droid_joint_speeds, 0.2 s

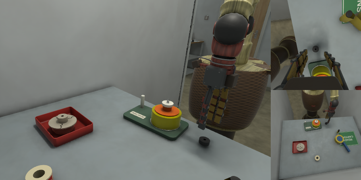R joints -18 18 34 94 0 34 -71, 542 165 98, -1 0 -100, 100 -2 -1, 66. Torso joints 269. Base. Camera 1083 379 396, -64 -67 -37, -74 67 6

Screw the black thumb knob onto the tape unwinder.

[-0.02, 0.16, 0.10, -0.06, -0.02, -0.23, -0.20, 0.50, 0.000, 0.000, 0.000, 0.00]
